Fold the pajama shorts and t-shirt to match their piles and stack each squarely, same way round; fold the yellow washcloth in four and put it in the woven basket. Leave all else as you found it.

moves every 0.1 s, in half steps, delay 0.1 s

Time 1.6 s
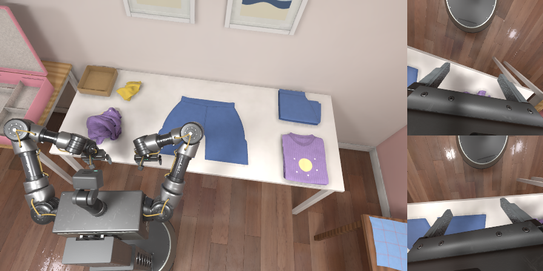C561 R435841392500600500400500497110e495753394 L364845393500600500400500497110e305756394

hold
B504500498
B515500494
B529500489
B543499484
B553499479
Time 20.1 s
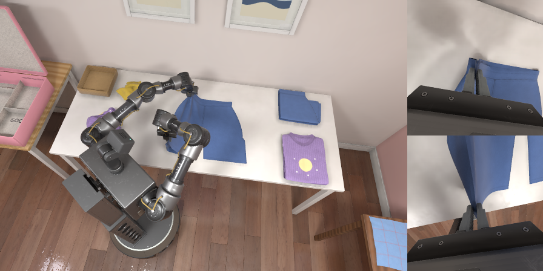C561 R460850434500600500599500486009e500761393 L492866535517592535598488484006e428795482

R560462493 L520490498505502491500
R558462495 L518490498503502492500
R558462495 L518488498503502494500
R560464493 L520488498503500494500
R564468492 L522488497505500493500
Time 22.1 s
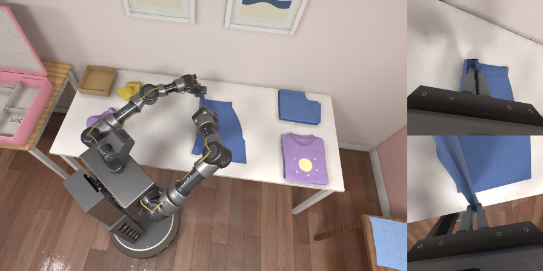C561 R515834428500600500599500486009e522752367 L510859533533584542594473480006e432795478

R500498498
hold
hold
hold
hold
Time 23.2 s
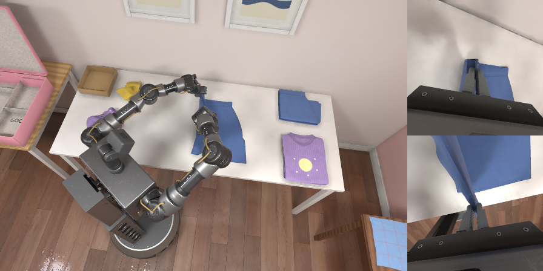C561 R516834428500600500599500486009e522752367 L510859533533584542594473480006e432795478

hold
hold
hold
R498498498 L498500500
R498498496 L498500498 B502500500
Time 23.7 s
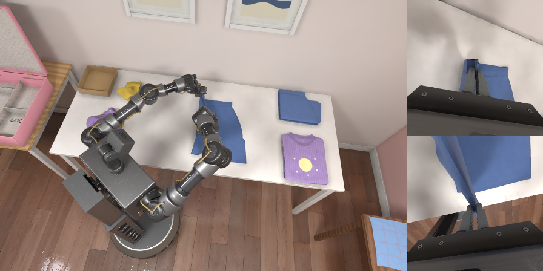C561 R516834428500600500599500486009e522752367 L510859533533584542594473480006e432795478

R495498495 L496498496 B503500500
R495500495 L494500497 B504500500
R493500493 L491500495 B505500500
R491498489 L489498491 B507500500
R488498487 L491498489 B507500500
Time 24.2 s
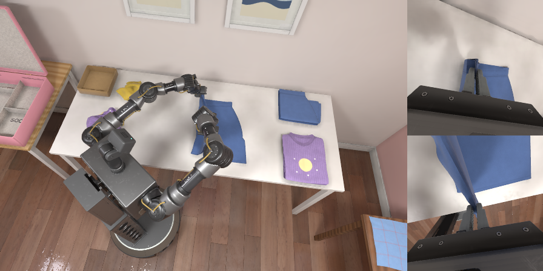C561 R515834428500600500599500486009e523752367 L510860533533584542594473480006e430794481

R488500485 L489500489 B508500500
R486500486 L486500488 B509500500
R486498484 L484498486 B510500500
R484500482 L484500486 B511500500
R482500480 L482500484 B512500500
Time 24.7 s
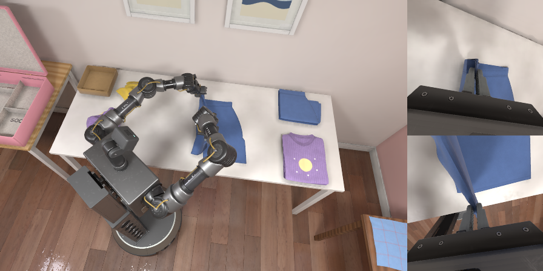C561 R516834428500600500599500486009e529752368 L510859533533584542594473480006e428792490

R482500480 L480500482 B513500500
R482498480 L480500480 B513500500
R479498478 L479498478 B514500500
R477498477 L479500478 B515500500
R477500475 L477498479 B516500500
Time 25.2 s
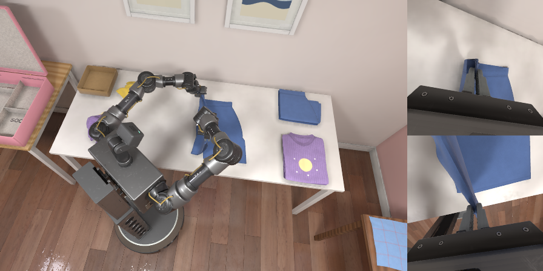C561 R516834428500600500599500486009e534751370 L510860533533584542594473480006e427791498

R477500475 L475500477 B516500500
R477500475 L475500477 B516500500
R475498473 L475498475 B517500499
R475498473 L475498475 B517500499
R475498473e499490488 L475500475 B517500500
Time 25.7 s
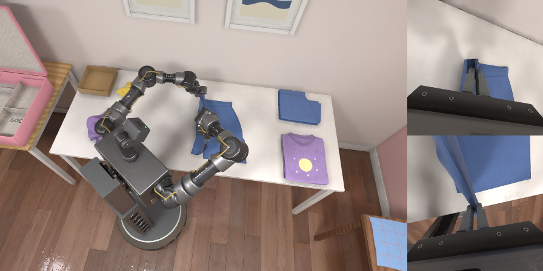C561 R516834428500600500599500486009e541750373 L510859533533584542594473480006e428790507

R475500473 L475500475 B517500500
R473498473 L473498475 B518500500
R473498473 L473500473 B518500500
R475500473 L473500475 B518500500
R475500473 L473500475 B517500500
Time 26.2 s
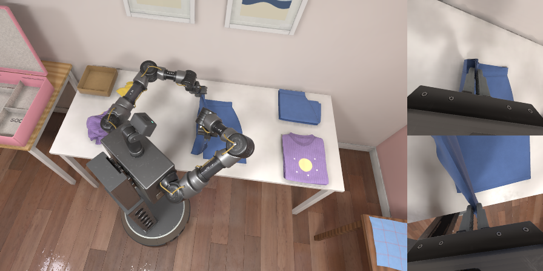C561 R516834428500600500599500486009e549749377 L510860533533584542594473480006e430790518

R474498471 L475498473e490490503 B517500500
R475498473 L475500473e490490503 B517500500
R475498473 L475498475 B517500500
R477500475 L475500477 B517500500
R477500475 L475500477 B516500500
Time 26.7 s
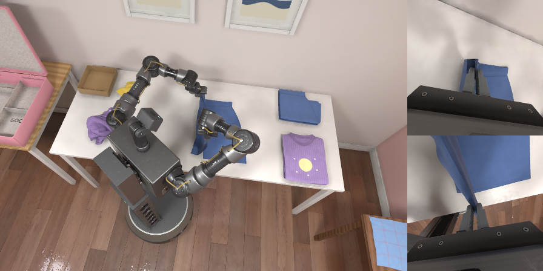C561 R516834428500600500599500486009e554747381 L510859533533584542594473480006e432788524

R477500477 L477500477 B515500500
R477498477 L477498479 B515500500
R477498477 L477498479 B515500500
R479498478 L480500480 B514500500
R481500478e493490493 L480500482 B513500500
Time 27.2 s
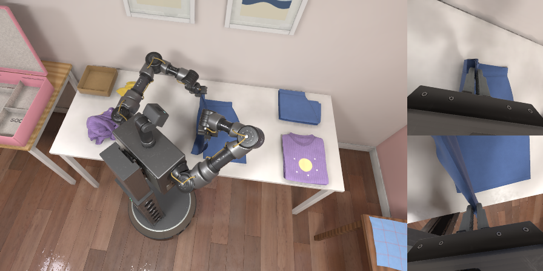C561 R516834428500600500599500486009e560746387 L510859533533584542594473480006e437787532

R482500480 L482498482 B512500500
R484500482 L482498482 B511500500
R484498484 L484500484 B510500500
R486498486 L486500488 B509500500
R488498485 L489500489 B508500499
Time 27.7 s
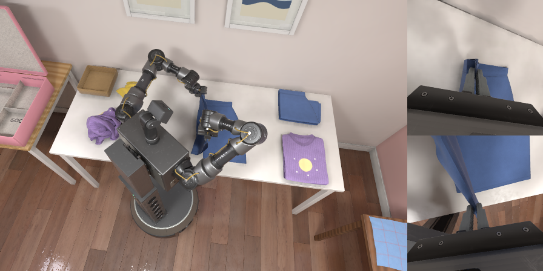C561 R516834428500600500599500486009e562744390 L510859533533584542594473480006e439786536

R488500487 L489498489 B508500499
R491500489 L491500489 B507500500
R493500491 L491500493 B505500500
R493498493 L493500495 B504500500
R493498493 L493498495
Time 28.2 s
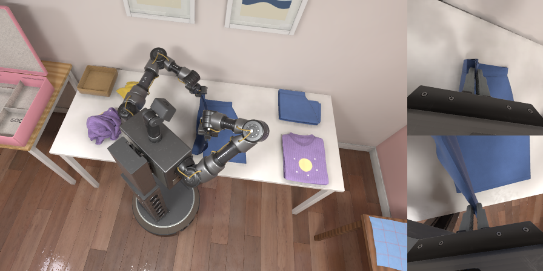C561 R516834428500600500599500486009e564744392 L511860533533584542594473480006e442786539

L498498496502500500500 B502500500
hold
hold
hold
L498500500
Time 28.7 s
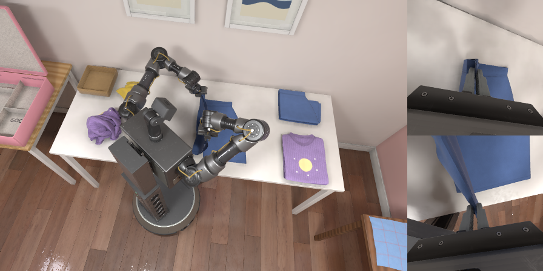C561 R516834428500600500599500486009e564743393 L511859533533584543594473480006e443786539

hold
hold
hold
L500500500
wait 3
R512504499500500502500 L508500499498500504500
R524508497501500506500 L516502498495498509500e521484487
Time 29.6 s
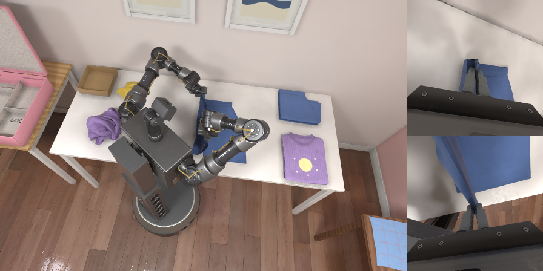C561 R516834428500600500599500486009e564743393 L510859533533584543594473480006e443786539

R542516495501500512500 L528502497493498513500e534472478
R554520494502500514500 L534502494492498515500e543466469
R560522493502500516500 L538504494492498517500e550468464
R560520493504500516500 L538504494492496517500e554470459
R558520495504500516500 L536502496492496517500e555472455
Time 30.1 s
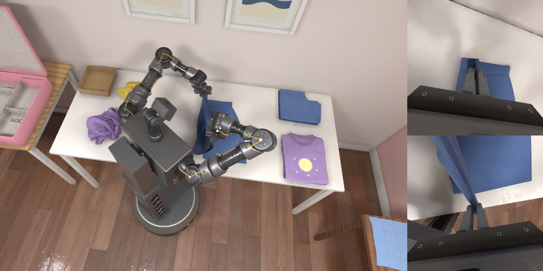C561 R526838427490600501599510486009e576753383 L517860532523590538597483483006e451780533

R558522493502500514500 L536504496490498517500e555476453
R554526494502500514500 L536508496492498515500e551482454
R552532494502500514500 L536514496491498511500e547490458
R548538496502500514500 L534518496493500507500e542496463
R546540497502500514500 L532518496495500505500
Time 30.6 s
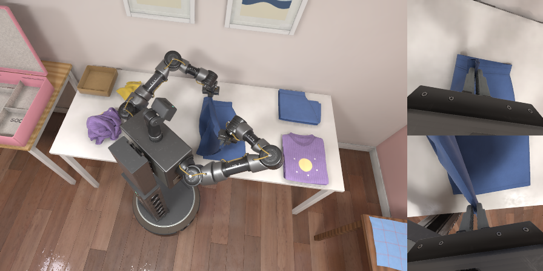C561 R540844426477597503596523487009e585766369 L526862531510594531599495486006e464775522

R546544495504500514500 L532520496495500505500
R546542495504500514500 L532522496495500505500
R546542495502500514500 L534522496495500505500
R544542495502500514500 L534522496495500505500
R542546495502500516500 L530522498495498505500
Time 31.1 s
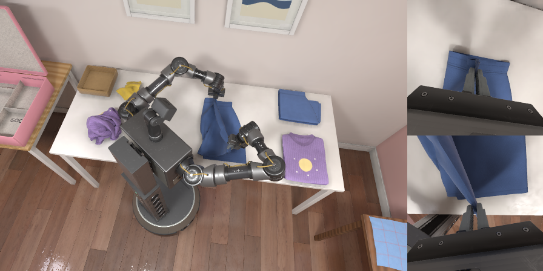C561 R553856424464593504592537488009e591780360 L535868530505596526599499486006e476780513

R538548496502502518500 L526526499496498504500
R536550496502502518500 L524528497496500504500
R532550496504500518500 L524530497496500504500
R532552498504500520500 L522528499496500504500
R530552498502500520500e505532509 L522530499
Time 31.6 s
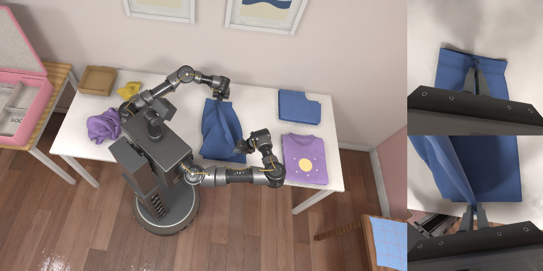C561 R562868423450586507585551489009e593791358 L542875529500598522599502487006e484789506

R526558497 L518534498498500502500
R520560498500500504500 L514538498
R512552499 L510534499
R508536499 L508524499
R504520500
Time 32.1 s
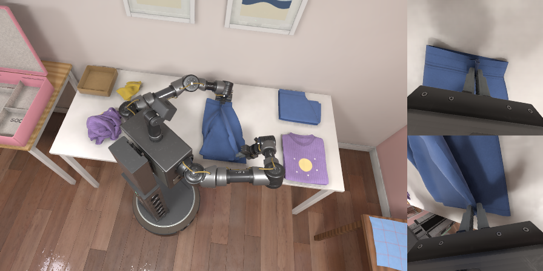C561 R567880423443582507581558489009e594797361 L545882529499598520599504487006e488797501

L500504500
R500500500
hold
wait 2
R500494500500500500540 L498500500500500500540
R500490500 L498500500500500500540
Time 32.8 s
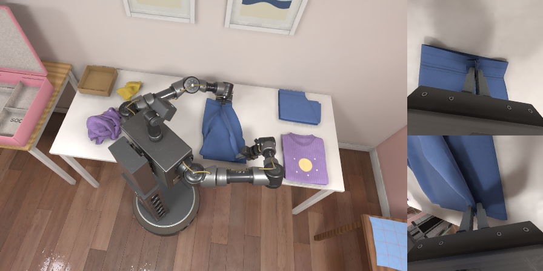C561 R567883423443582508581557489009e594798361 L546884529499598521599504487006e489798500

R500488500 L498498502500500500540
R500490500 L498496502500500500533
R500490500 L498494500
R500490500 L498494500
R500492500 L500496500
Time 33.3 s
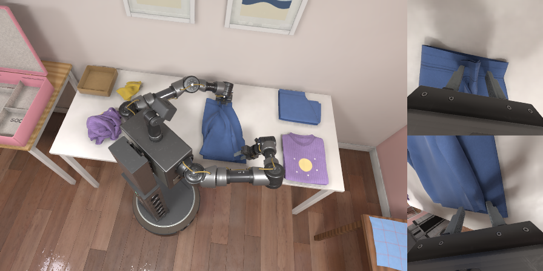C561 R568881423443582508581557489049e594797361 L546883529499598521599504487050e488797500

L500498500
hold
hold
hold
R508496499 L506496499
R518494498 L512490497
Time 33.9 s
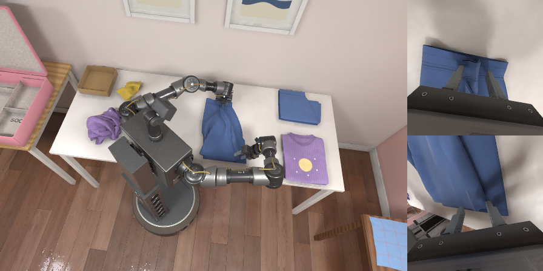C561 R568880423443582508581557489049e594796360 L546883529499598521599503487050e489797500

R530490496 L517484494
R538486494 L521480493
R538478496501500494500 L521474491502500498500
R534474498498500486500 L517468490501500494500
R532468498498500480500 L511462491501500490500
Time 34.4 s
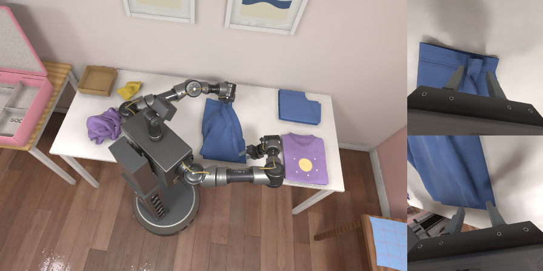C561 R576876422445583508583555489049e594794361 L551878527500598521599503487050e492798494

R530464498497500478500 L507462493501500488500
R530462500497500476500 L509462491503502488500
R528464499495500478500 L511462489503502490500
R524470499496500482500 L509468491501502492500
R518478500498500486500 L505478493501500494500
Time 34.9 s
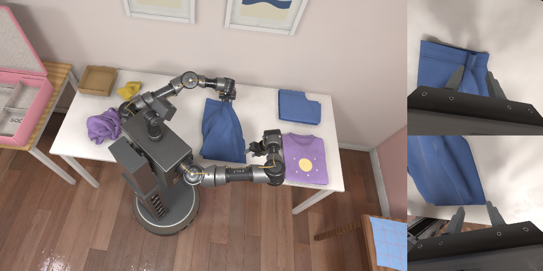C561 R583868422461592506591539488049e592786360 L553869525509597523599494486050e487788500

R510488501499500492500 L502488498
L502496498500500498500
hold
hold
hold
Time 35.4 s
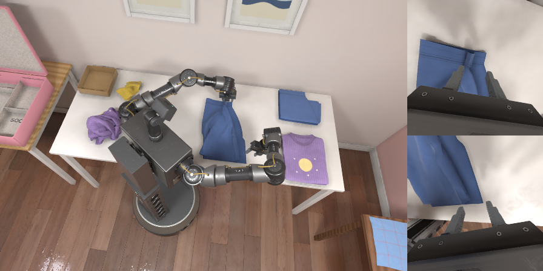C561 R585866422466594505593535487049e592783360 L554867524512597523599491486050e486786502

R490502499500498496476e498492498 L498502502500500500490
R480508500499498492500 L496506504
R470514500498496486500 L495510509
R462518500500494482500 L493512511
R458520501500494480500 L493512511500500502500
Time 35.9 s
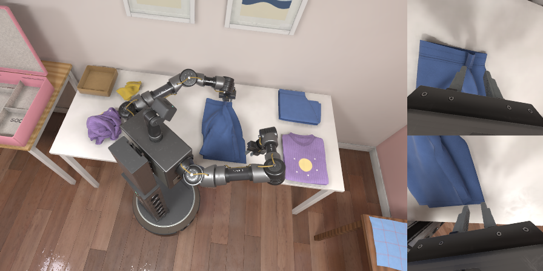C561 R580868422474596503596526490025e591782360 L553868526512597523599491486040e485787503

R456520501500494480500 L493512509
R456520501498494480500 L495512509
R456520501497494478500 L495512511
R458518503497494478500 L493512513
R458518501498494480500 L493514511502500502500
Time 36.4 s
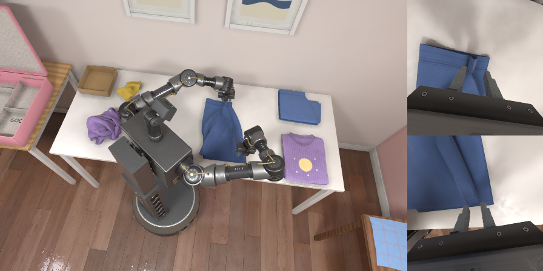C561 R570873422490599501599510494025e591782365 L552871528511597523599492486040e485789504

R466526502498494484500 L495518509
R474534501499496490500 L498524504
R486544500 L498530504
R492546499 L500534502
R496542498e502524516 L500530502
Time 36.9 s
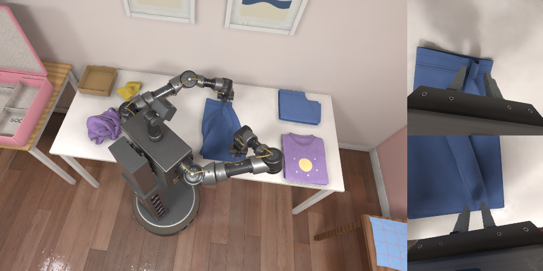C561 R563882422500600500600500497025e591786375 L551878530510597524599493486040e485793504

R498530500 L500522500
R500516500 L500510500
hold
hold
hold
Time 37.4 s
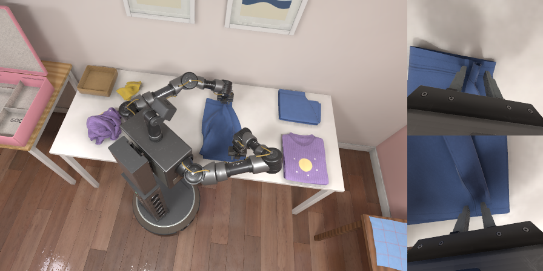C561 R563886422500600500600500497025e592788377 L551881530510597524599493486040e486795504

R500500500500500500490 L498500500500500500460
R498500500500500498490
R498500500500500498490
R500500500500500500500
R500500500500500500492
R500500500500500500492
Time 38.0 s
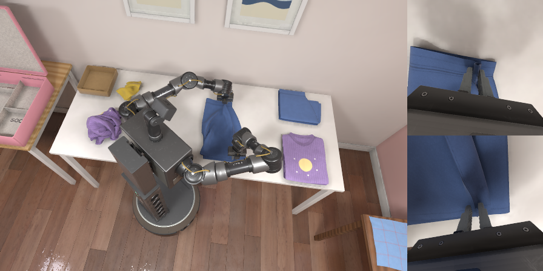C561 R563886422500600500600500497016e592788377 L551881530510597524599493486007e486795505

R500500500500500500495
L500500500
hold
hold
hold
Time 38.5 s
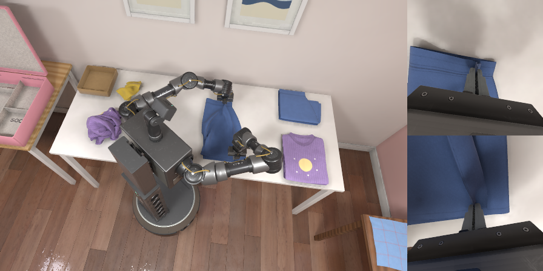C561 R563886422500600500600500497002e592788377 L551881530510597524599493486003e486795504

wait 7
R504496500500500504500 L502498500
R508490499501500510500 L504496500
R514484498502502516500 L508492499
R518480496503502522500 L510490499
R522476495503502524500 L512490499
R522476495505502524500 L512492499
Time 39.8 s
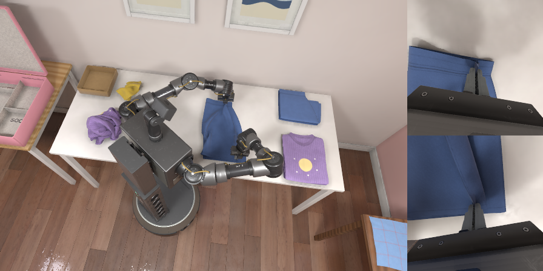C561 R566883422488599501599512496002e593788367 L553879530510597524599493486003e487795502

R524484497505502526500 L510496499
R526494495503502526500 L510500501502500498500
R528500495501502528500 L512504501504500498500
R528502495503502528500 L514504500506500497500
R528502495503502528500 L512504501506500497500
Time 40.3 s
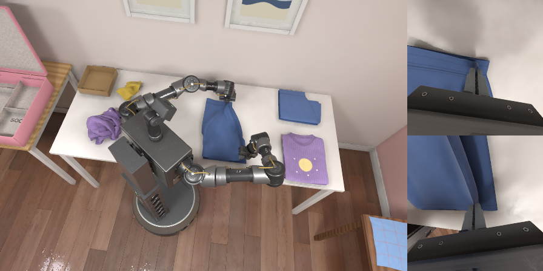C561 R572880421469595504595531495002e593790360 L555879529511596525599493486003e489797499

R527504493503502526500 L512506501506500497500
R526510495503500524500 L512512501
R520518498503500522500 L514518500
R516518498502500520500 L512516501
R512514499502500514500 L510512499
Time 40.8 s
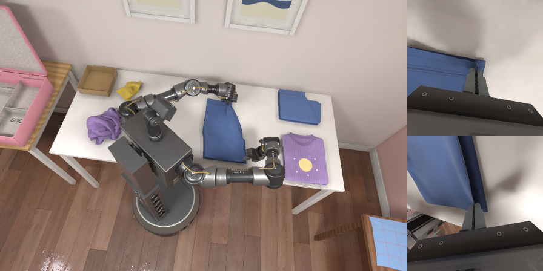C561 R578882419449586507586552496002e594795360 L558881530512595528599492485003e491800495

R506506499
R500502500500500502500
hold
hold
hold
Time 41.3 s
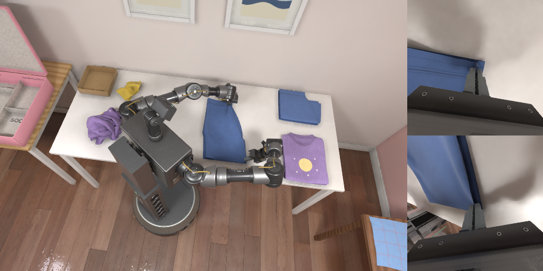C561 R580884419443582508582557496002e594797362 L559883529512595528599492485003e493803493

R502498500500500500522 L500500500500500500521
R502494500 L500500500
R502492500
L502500500
R500496498498500500500
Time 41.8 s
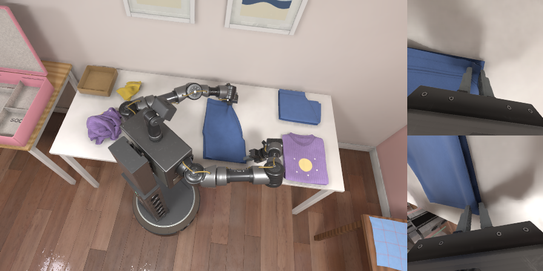C561 R580883419443582508582557496024e594797362 L560883529512595528599492485024e493803492

hold
hold
hold
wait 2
R506498501 L504498500502500500500
R514498500 L510496497506500497500
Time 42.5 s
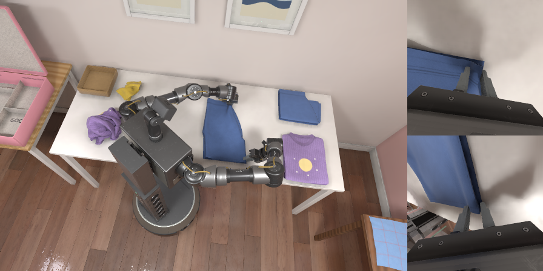C561 R580883419443582507582557496024e594796362 L560883529512595528599492485024e493804492

R524496499 L517494494507500493500
R530492496502500498500 L521490491507500491500
R526482501499504490500 L513482490503498494500
R519474504494508485500 L503476488500494496500
R513468507492512481500 L496470486498492498500
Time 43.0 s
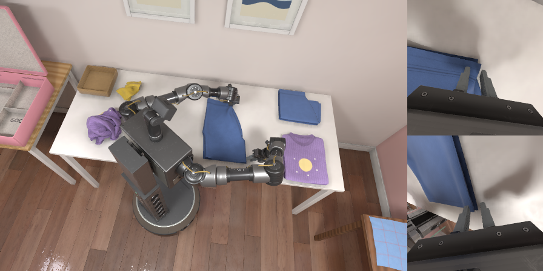C561 R586881419445583508583555495024e594794364 L564881528516593532598488485024e493802491

R511466509491512479500 L494470485496494498500
R513466507491512479500 L494470485496494498500
R513470505492510481500 L494474487496494498500
R511474505492508485500 L497478488498494500500
R509480505495506489500 L497482492498496500500
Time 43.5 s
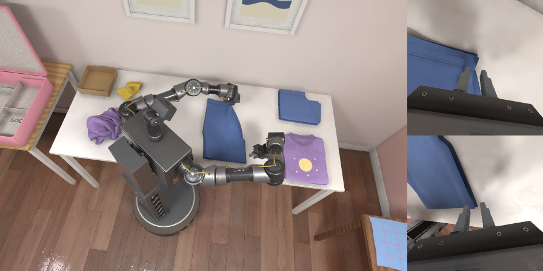C561 R589873420461592506590540483024e593788361 L562874524516594531599486491024e492796493

R504488504497504492500
hold
L500500500
hold
hold
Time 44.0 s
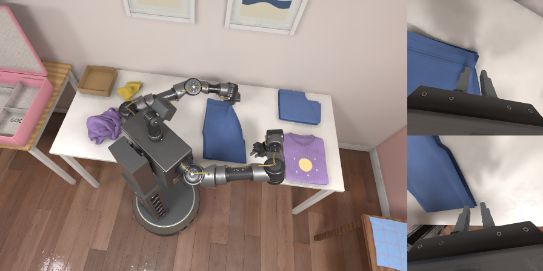C561 R590870421466594505592534479024e592786362 L562872523515594530599486493024e492794493

R497494508498506498540 L491494493498494500540
R494486519496514496540e497488510 L480486486496486500540
R492478531493524495540e496484519 L469476479492476499540
R489472540491530493540e495480525 L460470472490470499538
R487470544491534491500 L458466469488466497500
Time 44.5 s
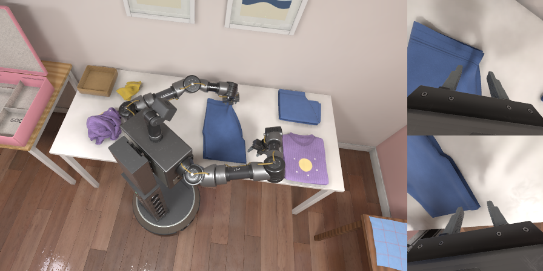C561 R589868425469595506589531468061e592784364 L558869520512595529599486505063e491791495

R487468544489534491500 L458466467488466499500e478458521
R487468544489534491500 L458468469488464499500e478454517
R487468544491534491500e489470540 L458466467488466499500e480454515
R487470544491534491500e485464542 L456466467488464499500e476456517
R487470542491534491500e483466544 L456468467488466499500e476458515
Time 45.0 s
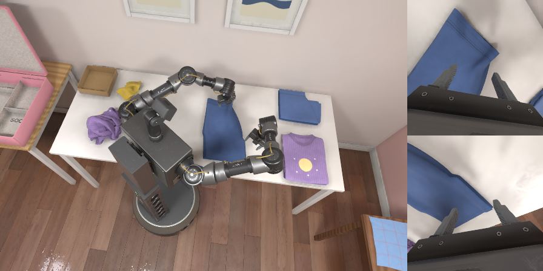C561 R586860436478597505577520440079e590778373 L548860512506597522593486535081e485781501

R487468544491534491500e481472547 L458468467488466499500e475460513
R487470544491534491500e480470549 L458468467488466499500e473460513
R485480544493534493500e478470549 L462478466488466499500e477466511
R485490544493534493500 L464490466490464499500e481474510
R483498544495536495500 L466498464492464499500e485480508
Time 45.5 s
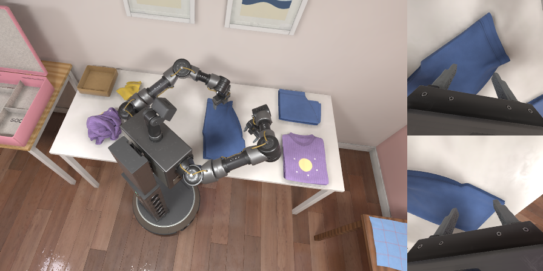C561 R582853448487599502555509417079e584770386 L537853503502599513576490565081e477770505

R483502546497536494500 L467502464492464499500e485482508
R483504546497536494500 L467504462492464499500e485482508
R481504547497536494500 L467504462494464499500e487486508
R479502547497536494500 L467502464494464499500e485490512
R481504547497534494500e478496549 L469502463492464499500e485492512
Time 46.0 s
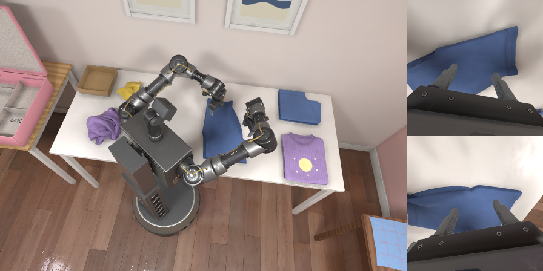C561 R579854459492600503530505405079e581771395 L530854495500600509554493584081e474766507

R481504547497534494500e472490550 L469504463492464499500e485490510
R481504547497536494500e470494552 L469504461494464499500e485494512
R481504545497536494500 L467504464494464499500e486504518
R481504543497534494500 L469504463492466499500e488508520
R486502536497528494500 L474504471494472499500e490508517
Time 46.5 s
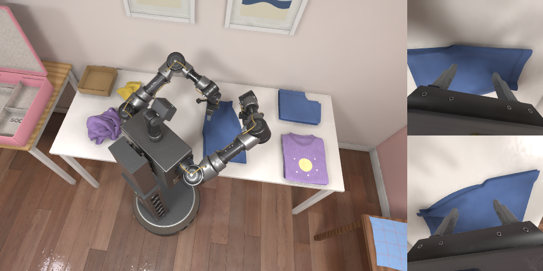C561 R573855471498600501497501400079e574770410 L521855485500600502523498597081e470765511

R489502527498522496500e478498533 L481502478496478498500
L490500487498488500500
R498500504500504498500
hold
hold
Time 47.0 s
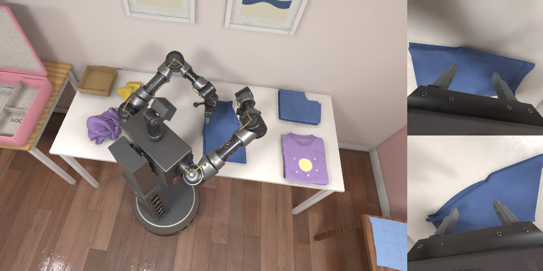C561 R572855475500600500487500401079e571770414 L519855482500600500513500599081e469766513

hold
R498512496 L500514498
R497528492 L503530492
R499548488 L504550485
R498560486 L508560483
